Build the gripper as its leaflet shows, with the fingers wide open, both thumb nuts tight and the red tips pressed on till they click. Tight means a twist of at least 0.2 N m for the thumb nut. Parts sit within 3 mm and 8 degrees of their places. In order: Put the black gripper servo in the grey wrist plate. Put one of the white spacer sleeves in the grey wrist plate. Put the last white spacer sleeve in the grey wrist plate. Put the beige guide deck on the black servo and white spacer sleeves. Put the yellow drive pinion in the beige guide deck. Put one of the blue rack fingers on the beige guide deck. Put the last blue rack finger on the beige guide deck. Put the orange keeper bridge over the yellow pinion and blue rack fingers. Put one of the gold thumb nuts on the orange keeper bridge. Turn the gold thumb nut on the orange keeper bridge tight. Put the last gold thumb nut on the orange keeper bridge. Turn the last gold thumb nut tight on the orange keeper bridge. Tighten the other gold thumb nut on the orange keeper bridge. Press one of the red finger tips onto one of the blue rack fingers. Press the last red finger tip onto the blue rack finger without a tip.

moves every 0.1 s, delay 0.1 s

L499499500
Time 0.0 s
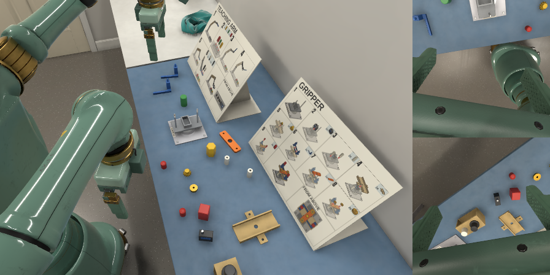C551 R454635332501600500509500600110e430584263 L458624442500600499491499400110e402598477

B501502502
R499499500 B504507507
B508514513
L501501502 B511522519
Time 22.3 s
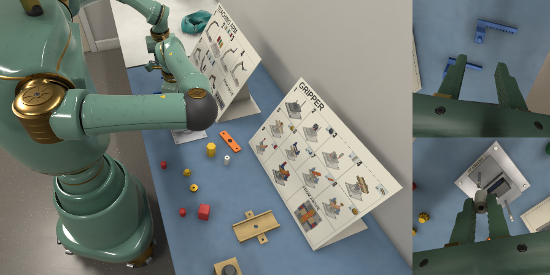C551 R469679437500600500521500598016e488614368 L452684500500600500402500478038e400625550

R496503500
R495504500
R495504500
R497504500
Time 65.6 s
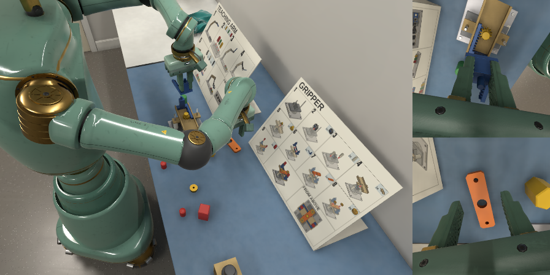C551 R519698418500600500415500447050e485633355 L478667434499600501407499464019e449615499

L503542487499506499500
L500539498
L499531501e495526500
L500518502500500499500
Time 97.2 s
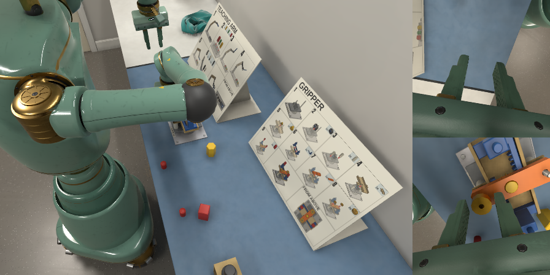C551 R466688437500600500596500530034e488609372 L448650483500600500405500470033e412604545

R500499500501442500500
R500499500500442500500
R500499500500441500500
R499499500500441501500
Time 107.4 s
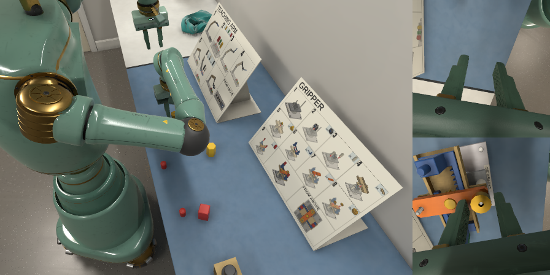C551 R466688437500600500411500455033e484635367 L448650483500600500405500470033e412604545

R500499500501446500500
R500499500500443500500
R500499500500443500500
R499499499500443501500
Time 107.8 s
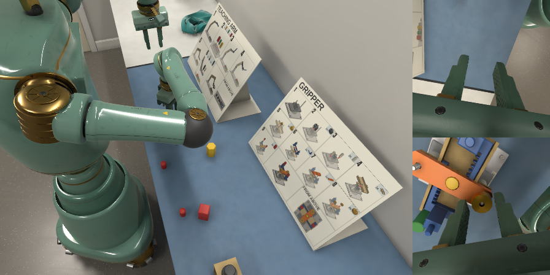C551 R466688437500600500481500402033e487627368 L448650483500600500405500470033e412604545

R499499499501443501500
R500499500501442501500
R500500500500443500500
R499500500500443500500
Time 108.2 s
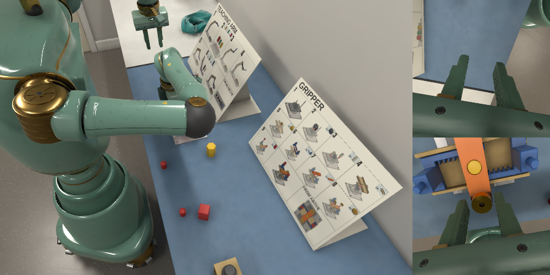C551 R466688437500600500551500414033e488619369 L448650483500600500405500470033e412604545

R499499500501442500500
R500499500501443501500
R500499499500443501500
R500499500500442500500
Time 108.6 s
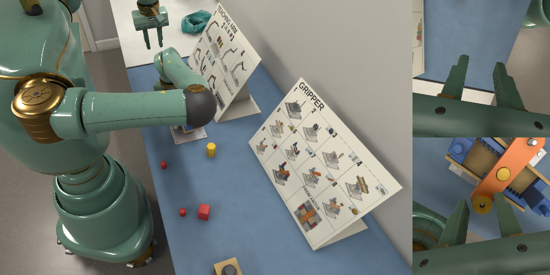C551 R466688437500600499600500491033e488612371 L448650483500600500405500470033e412604545

R499499500501442500500
R499499500501443501500
R500499499500443501500
R500500500500443500500
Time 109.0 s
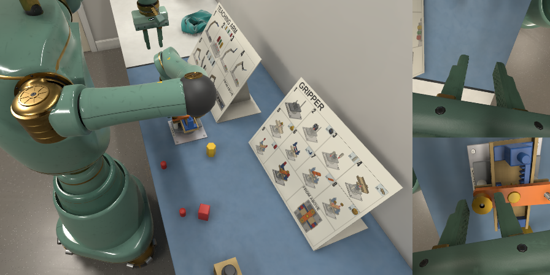C551 R466688437500600500573500568033e488606373 L448650483500600500405500470033e412604545

R500500500501443500500
R500499500501446500487
R500499499500466500500
R499499500500487500500
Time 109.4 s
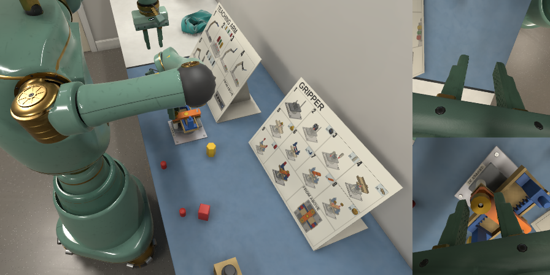C551 R466688437500600500522500598025e487601375 L448650483500600500405500470033e412604545

hold
R500500500500504500500
R500500500500524500495
R500500500500545500500
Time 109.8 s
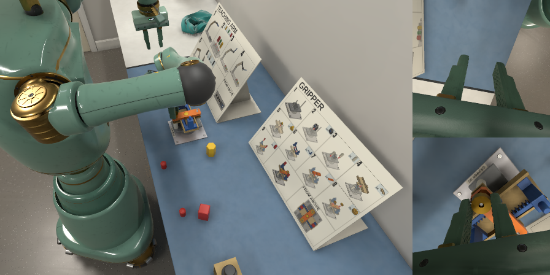C551 R466688437500600500541500591025e487602375 L448650483500600500405500470033e412604545

R500500500499557500500
R500500500499558500500
R500500500500558500500
R499500500500559500500
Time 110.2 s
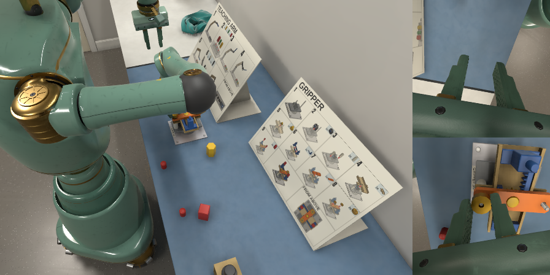C551 R466688437500600500592500539025e488607373 L448650483500600500405500470033e412604545

R499500500500559500500
R499500500500559500500
R499500500500558499500
R499500500499558499500
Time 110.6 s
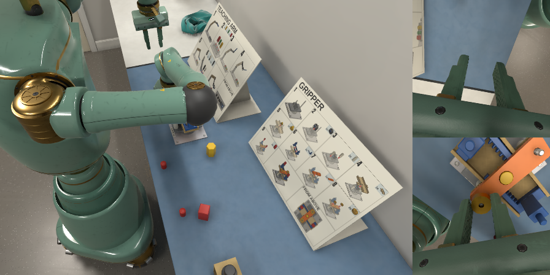C551 R467688437500600500590500456025e488614370 L448650483500600500405500470033e412604545

R499500500499558500500
R499500500500559500500
R499500500500559500500
R499500500500558500500
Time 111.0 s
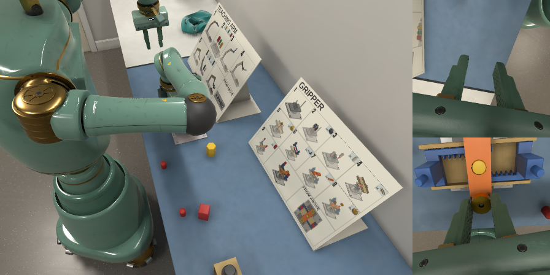C551 R467688437500600500515500401025e488621369 L448650483500600500405500470033e412604545

R499500500500558500500
R499500500500558500500
R499500501500558500500e495523498
R499500501500555500500
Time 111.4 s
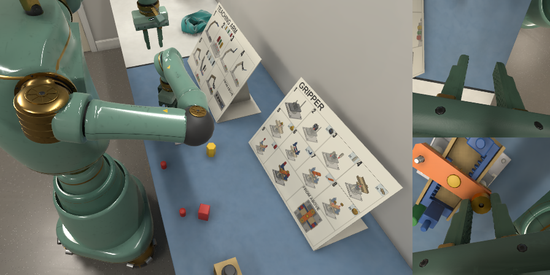C551 R467688437500600500444500417025e486629367 L448650483500600500405500470033e412604545

R499500501500535500500
R499500501500514500500
hold
hold
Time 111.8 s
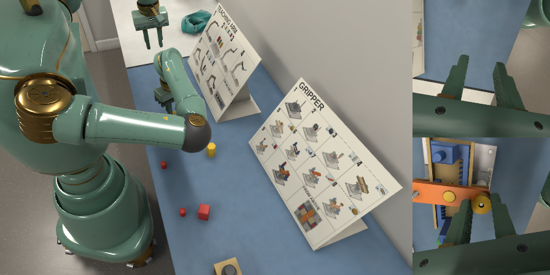C551 R467688437500600500421500439025e485632367 L448650483500600500405500470033e412604545

R499500501500499500515
R499500501500499500510
hold
hold
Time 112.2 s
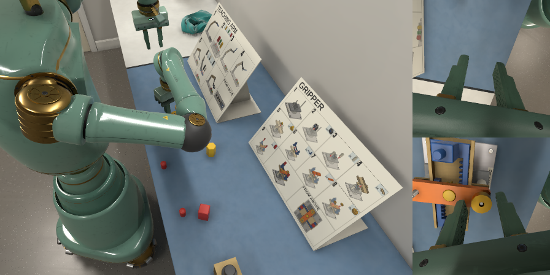C551 R466688437500600500421500438035e485633367 L448650483500600500405500470033e412604545

R499497499
R499485500
R500473500500498500500
R500472500500491500500
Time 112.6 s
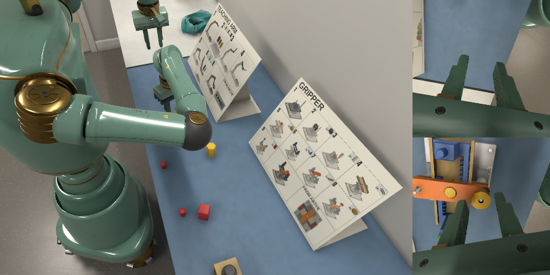C551 R466681437500600500423500436035e486629368 L448650483500600500405500470033e412604545

R500479500500482501500
R500488500500472501500
R500494500500465500513
R499497499500463500500
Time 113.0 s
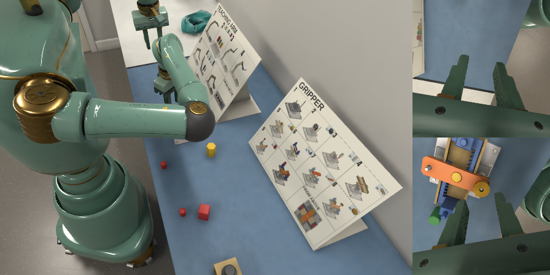C551 R466676437500600500450500413035e488622368 L448650483500600500405500470033e412604545

R499498500501462500500
R500498500501462500500
R500498500500462500500
R500498500500462501500
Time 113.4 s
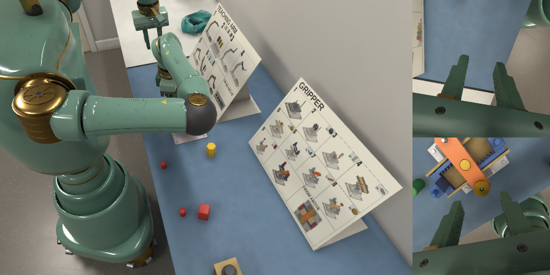C551 R466676437500600500503500400048e488617368 L448650483500600500405500470033e412604545

R500497500500462501500
R499497499500462500500
R499498500501462500500
R499498500501462500500
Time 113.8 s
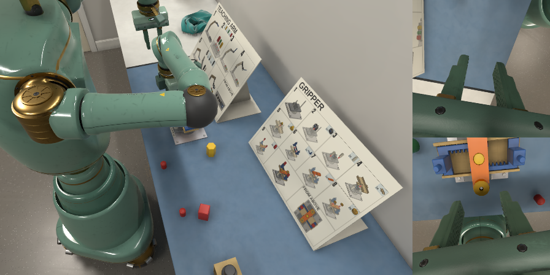C551 R466675437500600500561500421048e488611369 L448650483500600500405500470033e412604545

R500498500500462500500
R500497500500462500500
R500497500500462501500
R499497499500462501500
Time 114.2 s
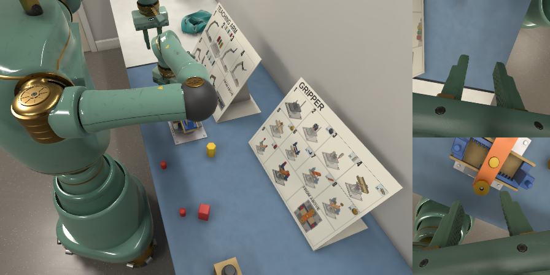C551 R466674437500600500591500459048e488606369 L448650483500600500405500470033e412604545

R499497500501465500500
R500498500501477500500
hold
hold
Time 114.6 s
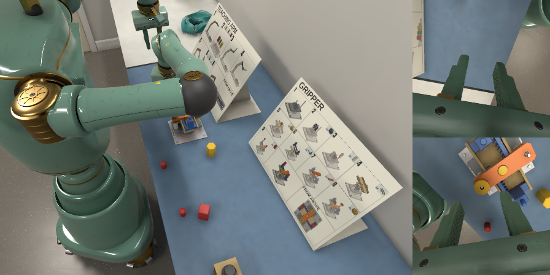C551 R466673437500600500600500492048e488604369 L448650483500600500405500470033e412604545

hold
B501500504
B505499516
B511498533
B516498548
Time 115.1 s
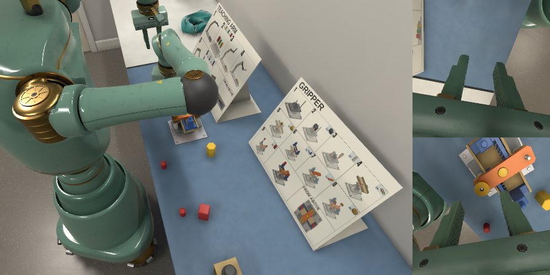C551 R467673442500600500600500497048e492604375 L446650487500600500406500465033e408604547

R500500501 B519498560
B521498566
B522498567
B521498563
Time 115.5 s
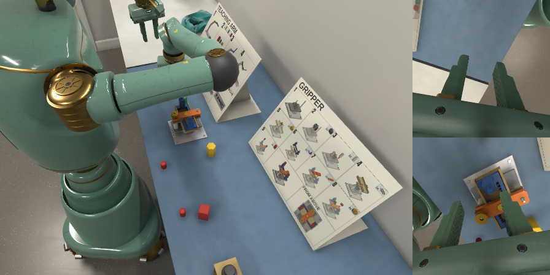C551 R469673461500600500599500515048e505604399 L440650501500600500414500449033e391604553

B517498553
B512498538
B507499521
hold
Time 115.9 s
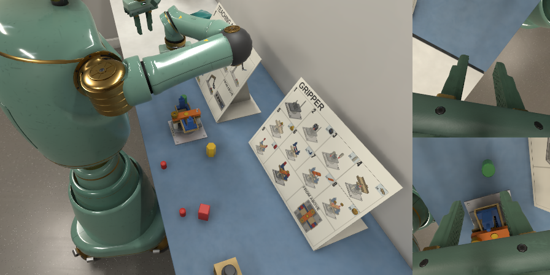C551 R468673473500600500597500526048e512604416 L435650510500600500421500439033e380604556

hold
hold
hold
R501499498
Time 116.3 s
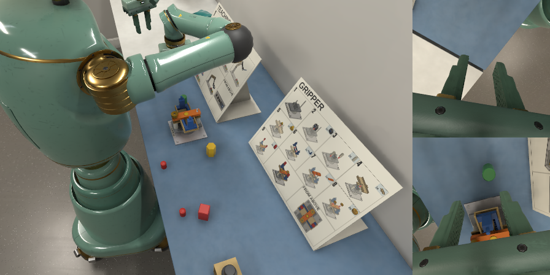C551 R468673473500600500596500526048e512604416 L435650510500600500421500439033e380604556

R510494492
R522488484
R533483475
R540479469
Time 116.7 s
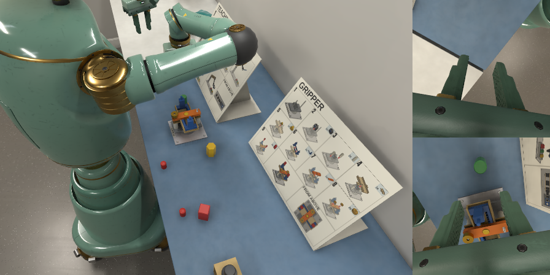C551 R479668465500600500596500526048e515601407 L435650510500600500421500439033e380604556

R544477466
R545476465
R547478467
R549479470
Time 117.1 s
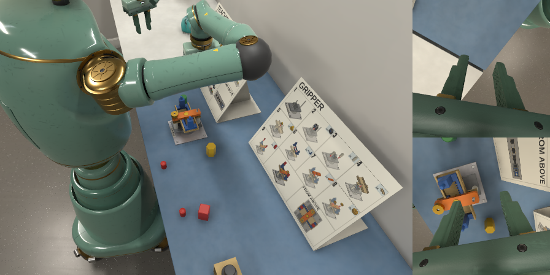C551 R495660453500600501596500526048e518595384 L435650510500600500421500439033e380604556

R554484476
R558490484
R561498494
R562504503
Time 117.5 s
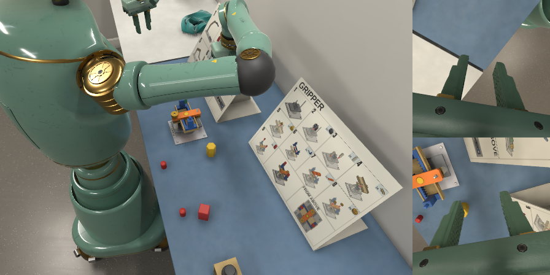C551 R522655446499600500596501526048e517594373 L435650510500600500421500439033e380604556

R562508508
R561510511
R560512511
R559516512
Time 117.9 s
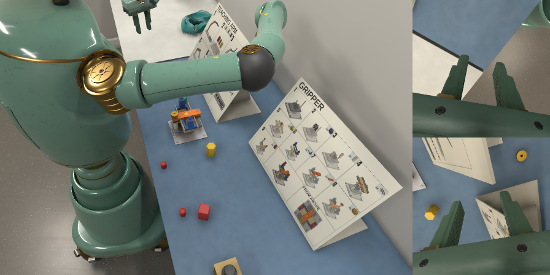C551 R545659450499600500596501526048e518596383 L435650510500600500421500439033e380604556

R552526512
R542538512
R524550511
R509556510
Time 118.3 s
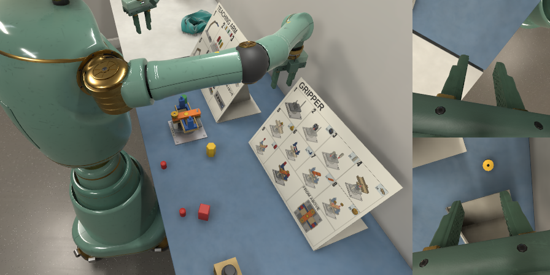C551 R562677455499600500596502526048e518607398 L435650510500600500421500439033e380604556

R500554508
R496547507
R495539506
R495530504
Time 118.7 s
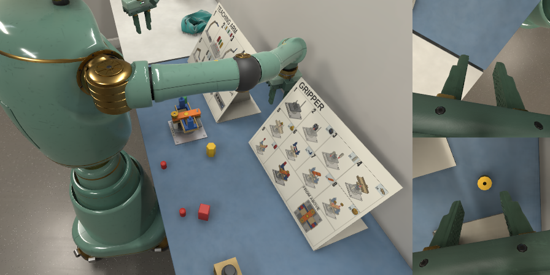C551 R561695457499600500596501526048e516619404 L435650510500600500421500439033e380604556

R497516502
R499506501
hold
hold
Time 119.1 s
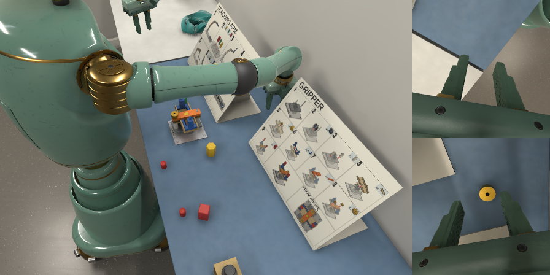C551 R561698458500600500596500526048e515622405 L435650510500600500421500439033e380604556

R505511497500496499500
R510522494500493499500
R507526495500494500500
R503522498
